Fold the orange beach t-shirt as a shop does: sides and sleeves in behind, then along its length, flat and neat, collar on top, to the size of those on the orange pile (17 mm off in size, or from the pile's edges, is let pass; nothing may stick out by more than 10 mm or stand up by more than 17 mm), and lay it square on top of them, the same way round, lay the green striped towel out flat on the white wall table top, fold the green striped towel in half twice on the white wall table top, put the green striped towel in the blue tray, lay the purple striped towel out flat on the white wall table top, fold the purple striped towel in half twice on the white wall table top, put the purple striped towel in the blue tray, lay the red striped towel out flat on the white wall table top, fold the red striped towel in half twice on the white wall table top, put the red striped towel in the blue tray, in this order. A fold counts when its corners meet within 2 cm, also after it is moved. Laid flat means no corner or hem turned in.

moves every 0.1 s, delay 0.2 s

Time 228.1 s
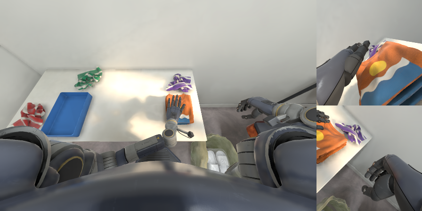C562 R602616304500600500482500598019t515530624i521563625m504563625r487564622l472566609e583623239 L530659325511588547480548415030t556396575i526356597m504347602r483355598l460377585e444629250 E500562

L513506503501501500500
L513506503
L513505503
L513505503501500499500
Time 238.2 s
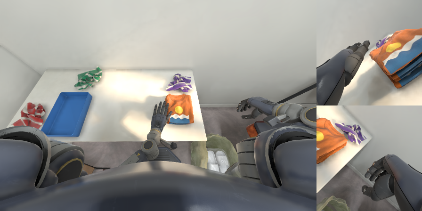C562 R602616304500600500482500598019t515530624i521563625m504563625r487564622l472566609e583623239 L507656312512587548479550416030t556396575i526356597m504347602r483355597l460377585e438620213 E500562

hold
hold
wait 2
B501503500
B504511500
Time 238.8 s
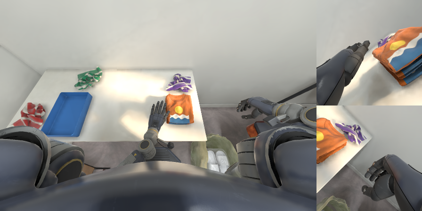C562 R602616304500600500482500598019t515530624i521563625m504563625r487564622l472566609e583623239 L505656312512587548479550416030t556396575i526356597m504347602r483355597l460377585e437618210 E500562

B507524500
B511536501
B514546501
B516553501
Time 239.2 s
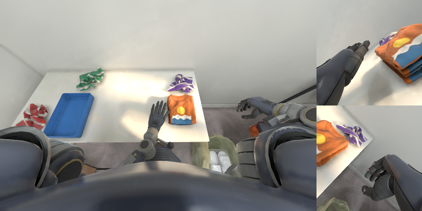C562 R601616304499600500483500598019t515530624i521563625m504563625r487564622l472566609e582623239 L503656313512587548479550416030t556396575i526356597m504347602r483355597l460377585e436618210 E500562

B518558501
B518559501
B518558501
B517554501
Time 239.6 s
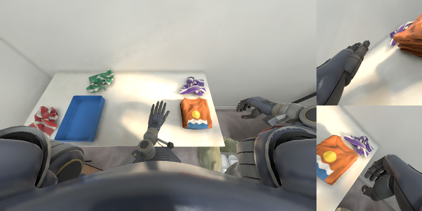C562 R602615304500600500482500598019t515530624i521563625m504563625r487564622l472566609e587623238 L505656312512587548479550416030t556396575i526356597m504347602r483355597l460377585e440618209 E500562

B515548501
B512539501
B508528501
B505516500
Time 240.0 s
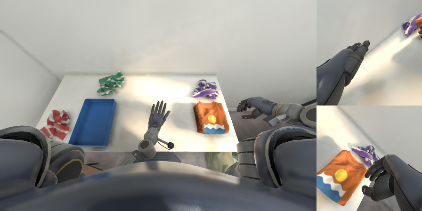C562 R603615304500600500482500598019t515530624i521563625m504563625r487564622l472566609e587623238 L505656312513587548479550416030t556396575i526356597m504347602r483355597l460377585e440618209 E500562

hold
hold
hold
hold
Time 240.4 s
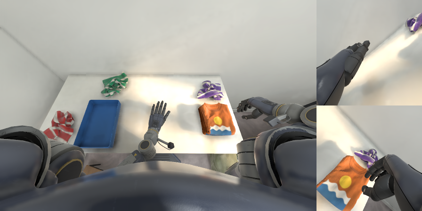C562 R603615304500600500482500598019t515530624i521563625m504563625r487564622l472566609e584623239 L505656312513587548479550416030t556396575i526356597m504347602r483355597l460377585e438618210 E500562

hold
hold
hold
hold
